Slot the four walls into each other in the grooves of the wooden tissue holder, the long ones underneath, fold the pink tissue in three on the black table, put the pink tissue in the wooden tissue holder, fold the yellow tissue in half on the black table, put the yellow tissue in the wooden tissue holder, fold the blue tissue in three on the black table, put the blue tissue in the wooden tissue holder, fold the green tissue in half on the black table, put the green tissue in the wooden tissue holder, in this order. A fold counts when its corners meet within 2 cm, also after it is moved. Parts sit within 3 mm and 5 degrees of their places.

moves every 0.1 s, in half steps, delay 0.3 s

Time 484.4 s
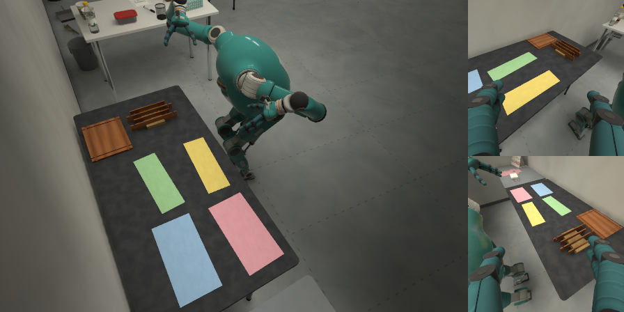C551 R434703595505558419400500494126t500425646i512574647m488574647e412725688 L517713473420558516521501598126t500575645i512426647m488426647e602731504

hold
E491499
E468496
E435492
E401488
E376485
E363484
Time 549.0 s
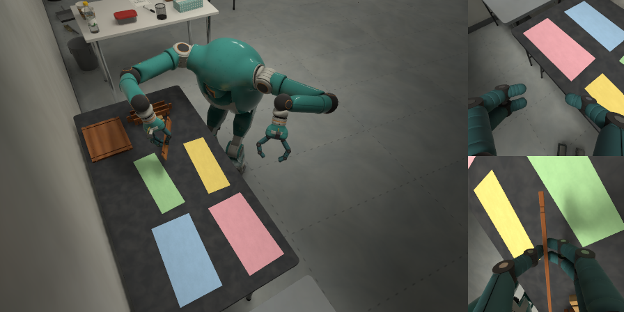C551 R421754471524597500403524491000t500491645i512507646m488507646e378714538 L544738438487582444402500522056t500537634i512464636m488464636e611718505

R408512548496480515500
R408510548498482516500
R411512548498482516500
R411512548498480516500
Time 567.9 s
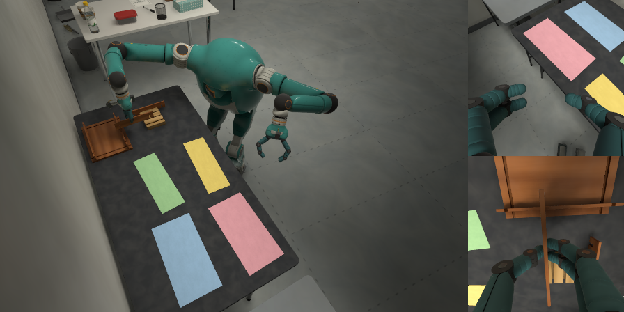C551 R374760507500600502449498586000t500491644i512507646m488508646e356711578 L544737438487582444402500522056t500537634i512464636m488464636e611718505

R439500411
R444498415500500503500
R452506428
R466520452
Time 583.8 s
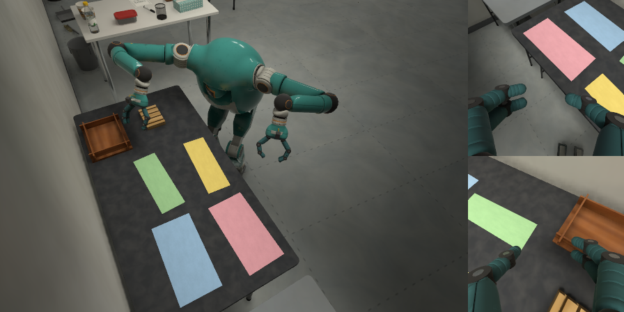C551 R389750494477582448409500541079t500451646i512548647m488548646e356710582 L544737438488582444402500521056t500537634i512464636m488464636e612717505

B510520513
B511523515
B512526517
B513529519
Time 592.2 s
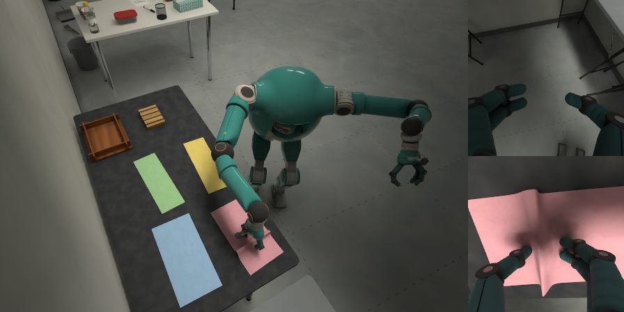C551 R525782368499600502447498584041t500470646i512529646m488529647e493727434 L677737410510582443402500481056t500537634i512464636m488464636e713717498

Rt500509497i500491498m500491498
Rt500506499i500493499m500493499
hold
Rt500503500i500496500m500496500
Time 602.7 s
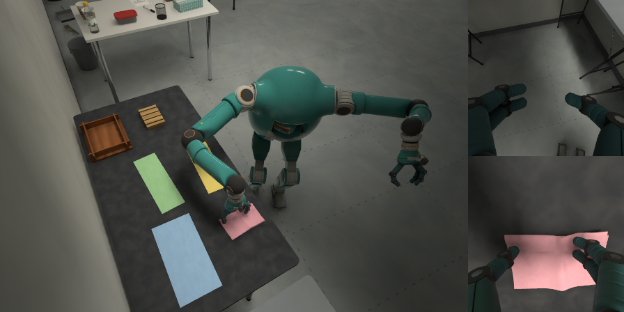C551 R510782394501600501583499556085t500448646i512550647m488550647e463730451 L677737410511582443402500481056t500537634i512464636m488464636e713717498

R569502475500506500500
R561502477500506500500
R547502482500506500500
R534498487
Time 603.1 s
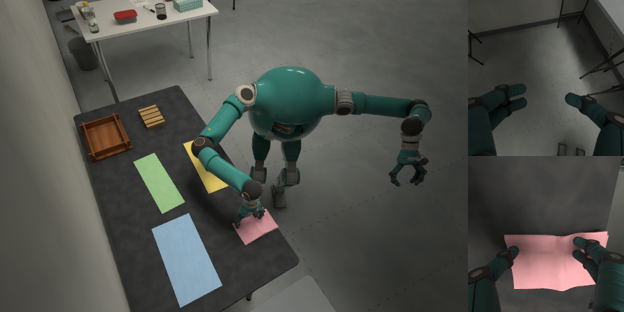C551 R525782388501600501585499552085t500448646i512550647m488550647e474731443 L677738410511582443402500481056t500537634i512464636m488464636e713717498

R519482494
R508462498t500505500i500496500m500496500
R508448502496500505500t500512500i500488500m500488500
R518446504493500511500i500488500
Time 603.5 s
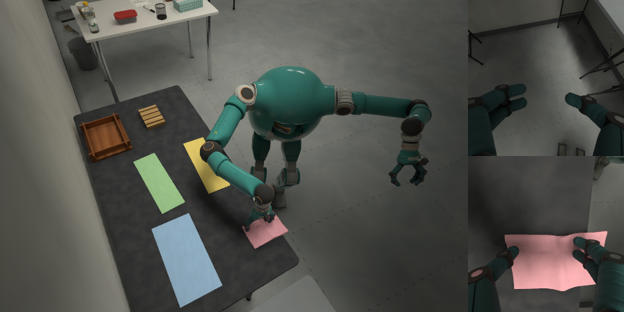C551 R532781385500600501587499550085t500448646i512551647m488551647e481731439 L677738410511582443402500481056t500537634i512464636m488464636e713717498

R538462506488502523500t500508500i500489500m500489500e536462482
R557480507480502534500t500504500i500495500m500495500e556454477
R568492510477500541500t500503500i500497500m500496500e579446473
R569494512476500543500t500505499i500495499m500495499e595440476
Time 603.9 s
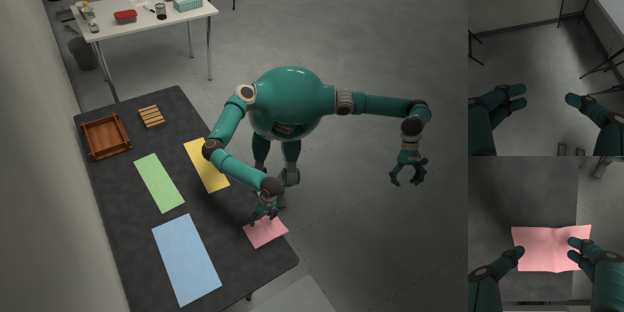C551 R536771386492600495587510549063t500459646i512539647m488539647e485724437 L677738410511582443402500481056t500537634i512464636m488464636e713717498

R564498512476502543500t500517497i500486498m500487498e605444482
R561500511477502541500t500501500i500500501m500501500e605456491
R553512516480500537500i500504501m500504501e604472496
R546522520482500533500m500506501e592484503
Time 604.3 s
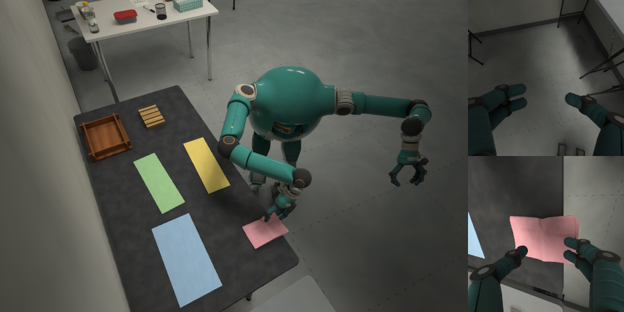C551 R550769388462590478578544544049t500466645i512532646m488532646e504713432 L677738410511582443402500481056t500537634i512464636m488464636e713717498

R535522517486500524500i500503500e579488506
R524518514489500518500e560488508
R514508508494500510500e538490506
R505506504e516488505
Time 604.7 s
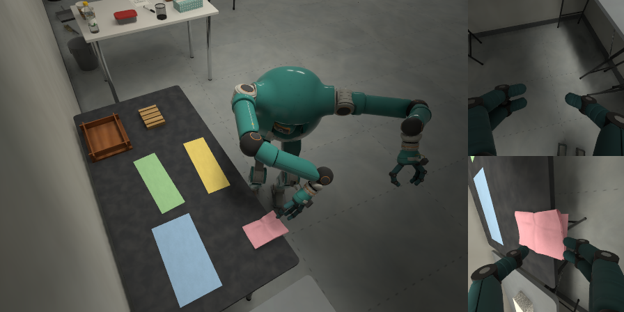C551 R559772391442574467564567537054t500464645i512535647m488535647e524708432 L677738410511582443402500481056t500537634i512464636m488464636e713717498

Re504484502
hold
hold
hold
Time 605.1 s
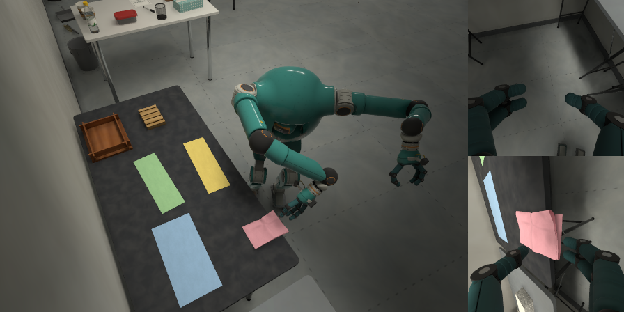C551 R561773392438570465561571535055t500464645i512536647m488535647e529705433 L677737410511582443402500481056t500537634i512464636m488464636e713717498

hold
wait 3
R499520498497500506500t500501500i500499500m500499500
R495542496492502514500
R492558493489502518500
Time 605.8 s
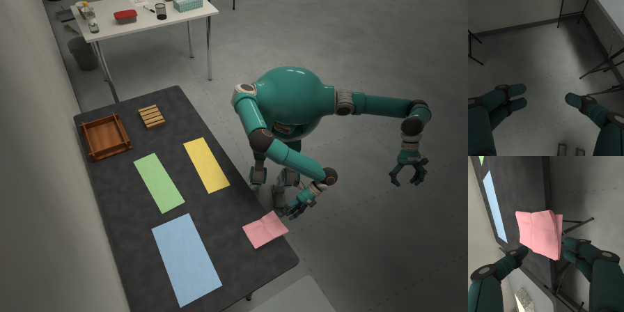C551 R561773392439571465561571535055t500464645i512536647m488535647e529705433 L677738410511582443402500481056t500537634i512464636m488464636e713717498

R488558491489500518500
R478544485494500513500
R468522479496500509500
R462506478
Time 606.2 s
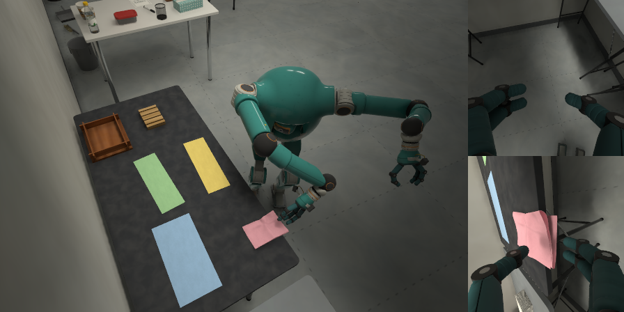C551 R559784390431561461553579530053t500464646i512535647m488535647e535714434 L677738410511582443402500481056t500537634i512464636m488464636e713717498

R465502483t500503500i500497500m500497500
R481494490501500497500t500504499i500497499
R494488497t500503500i500497500m500497500e491480500
R504484502502500496500t500502500i500498500
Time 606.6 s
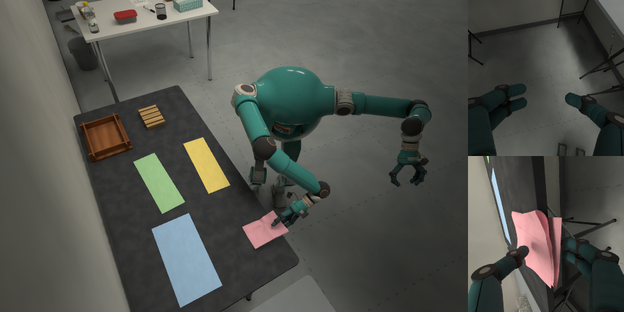C551 R552787386429557460550582528052t500465646i512534647m488534647e532715433 L677737410511582443402500481056t500537634i512464636m488464636e713717498

R506484503502500496500t500506499i500495499m500495499
R506486503502500496500t500505500i500495500m500495500
R506486503t500504500i500495500m500495500
R506484503501500497500t500503501i500496501m500495501
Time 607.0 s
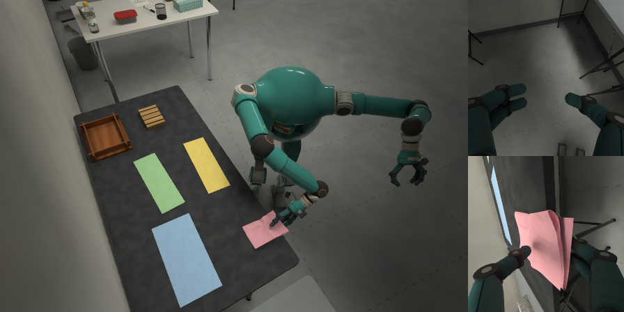C551 R551784386430559461552580529045t500469645i512531646m488531647e531712433 L677738410510582443402500481056t500537634i512464636m488464636e713717498

R506484503502500496500t500504500i500496500m500495500
R504486502502500496500t500504500i500495500m500495500
R504488502502500496500t500502500i500498500m500498500
R501490502t500505499i500495499m500495499
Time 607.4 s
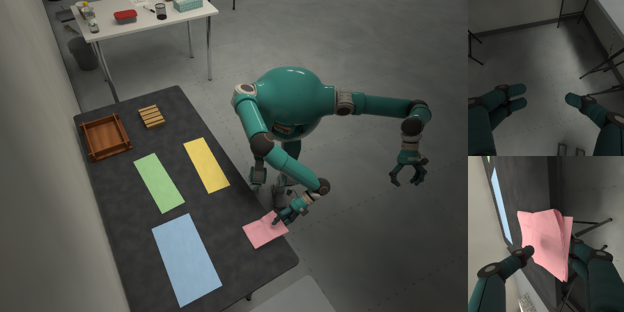C551 R553781387431562461554579530034t500474645i512525647m488525647e530710433 L677737410510582443402500481056t500537634i512464636m488464636e713717498

R499494498501500497500t500504500i500495500m500494500
R496498498502500496500t500504500
R497502499502500496500t500503500i500496500m500495500
R497502499501500497500t500504500i500495500m500495500
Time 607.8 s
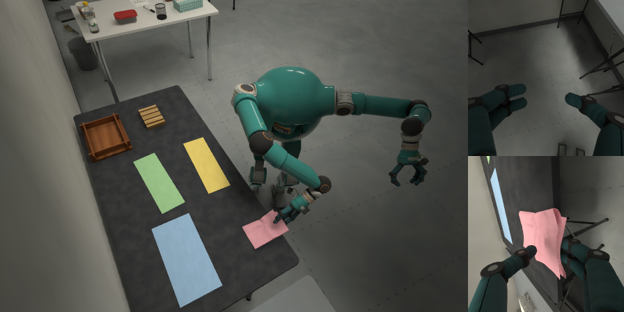C551 R553779387433563462555577531024t500479645i512521646m488520646e529708433 L677738410511582443402500481056t500537634i512464636m488464636e713717498

R500504500501500497500t500504500m500495500
R500502500502500496500t500504500i500496500m500495500
R501502502502500496500t500504500i500495500m500495500
R503502501t500504500m500495500
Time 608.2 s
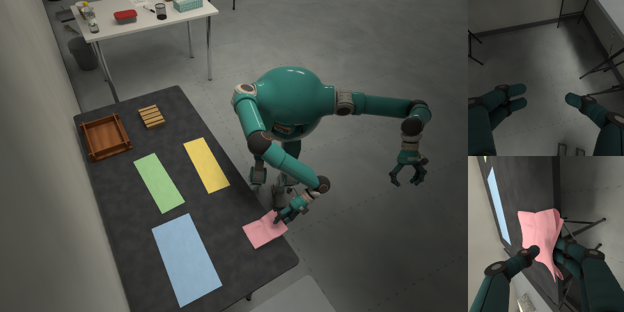C551 R553779387434566463557576532015t500483645i512516646m488514647e527708433 L677738410511582443402500481056t500537634i512464636m488464636e713717498

Rt500504501i500495500m500495500
Rt500504501i500495500m500494500
Rt500504500i500495500m500494500
Rt500506500i500495500m500494500
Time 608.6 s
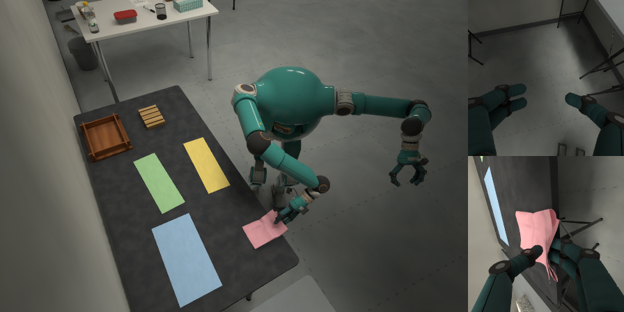C551 R553779387435567464558574533005t500488645i512511646m488509647e527708433 L677738410510582443402500481056t500537634i512464636m488464636e713717498

Rt500506500i500495500m500495500
Ri500495500
Rt500502499i500494500
R496492498t500508496i500494497m500492496
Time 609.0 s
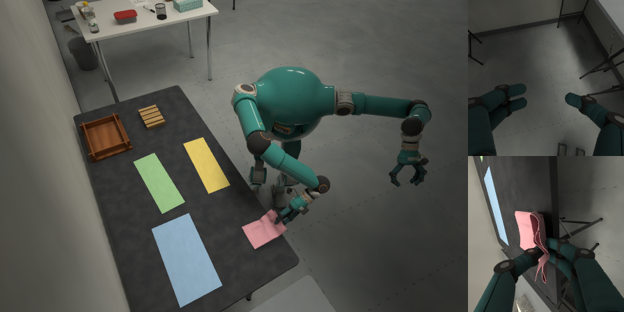C551 R553779387435567464558574533000t500491647i512507647m488505648e527708433 L677738410511582443402500481056t500537634i512464636m488464636e713717498

R490478494t500514493i500491495m500488494
R482460492t500518492i500489494m500486493
R475444489
R472436486501502497500t500517492
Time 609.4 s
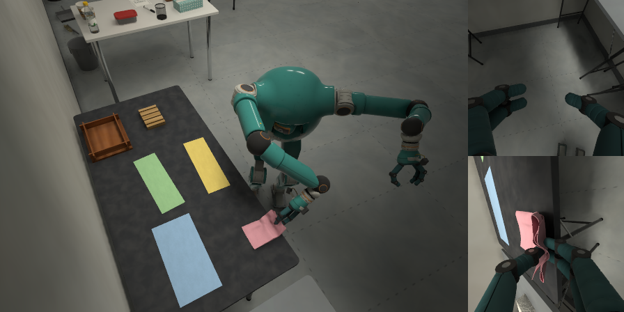C551 R552777386435567464558574533000t500491647i512505647m488504648e526707433 L677738410510582443402500481056t500537634i512464636m488464636e713717498

R470434487500506496500
R468430493502514492500e472452511
R464424497506524485500e475442517
R462420501507534480500e472442520
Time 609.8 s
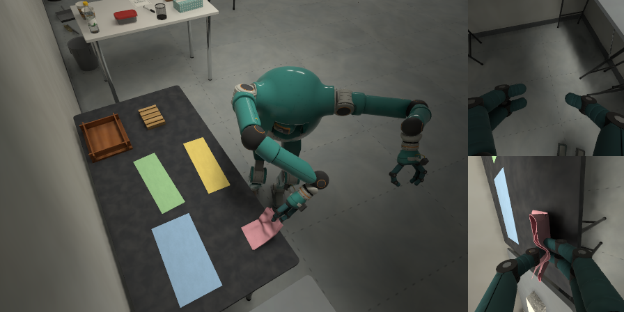C551 R546765384436568465560573532000t500492647i512504647m488504648e519699434 L677738410510582443402500481056t500537634i512464636m488464636e713717498

R459422505507538475500e472446520
R462424506507538475500
R465430506506536478500
R468442504505530481500
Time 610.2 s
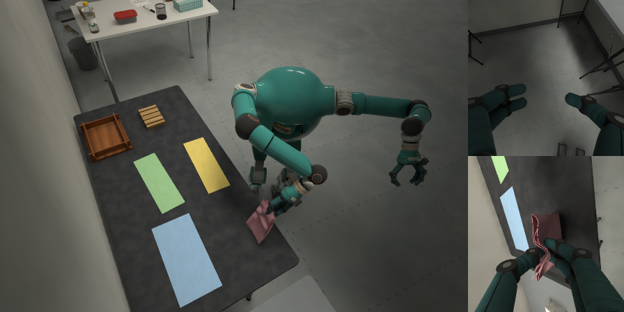C551 R538748384440578482575563519000t500492647i512504647m488504648e513687437 L677737410510582443402500481056t500537634i512464636m488464636e713717498

R476458502504522486500
R485474502502514492500
hold
hold
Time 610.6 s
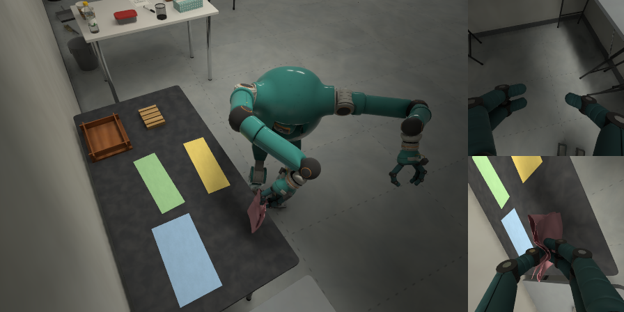C551 R532736385449586498586551503000t500492647i512504647m488504648e508683440 L677738410510582443402500481056t500537634i512464636m488464636e713717498

hold
R500500500
hold
hold
